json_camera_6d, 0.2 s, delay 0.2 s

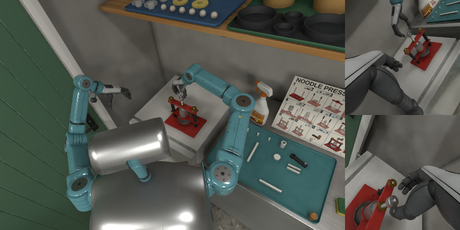R 47 -119 1123, 15 64 76, -67 -49 55, 42, tips 15 18 124, 23 76 125, 7 75 125. L -283 -68 1058, 16 64 76, -83 50 -25, 96, tips 15 12 123, 21 -106 124, 4 -106 125. Base. Camera 986, -15 -64 -76
{"right": {"position": [0.047, -0.119, 1.123], "rotation": [-0.725, 0.591, -0.353, -0.671, -0.494, 0.552], "gripper": 0.042, "thumb": [0.015, 0.018, 0.124], "index": [0.023, 0.076, 0.125], "middle": [0.007, 0.075, 0.125]}, "left": {"position": [-0.283, -0.068, 1.058], "rotation": [0.538, 0.588, -0.605, -0.828, 0.502, -0.250], "gripper": 0.096, "thumb": [0.015, 0.012, 0.123], "index": [0.021, -0.106, 0.124], "middle": [0.004, -0.106, 0.125]}, "base": [0.000, 0.000, 0.000]}

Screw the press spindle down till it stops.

{"right": {"position": [0.048, -0.113, 1.131], "rotation": [-0.725, 0.591, -0.353, -0.671, -0.494, 0.552], "gripper": 0.026, "thumb": [0.016, 0.033, 0.122], "index": [0.023, 0.067, 0.124], "middle": [0.007, 0.067, 0.124]}, "left": {"position": [-0.283, -0.068, 1.058], "rotation": [0.538, 0.588, -0.605, -0.828, 0.502, -0.250], "gripper": 0.096, "thumb": [0.015, 0.012, 0.123], "index": [0.021, -0.106, 0.124], "middle": [0.004, -0.106, 0.125]}, "base": [0.000, 0.000, -0.001]}
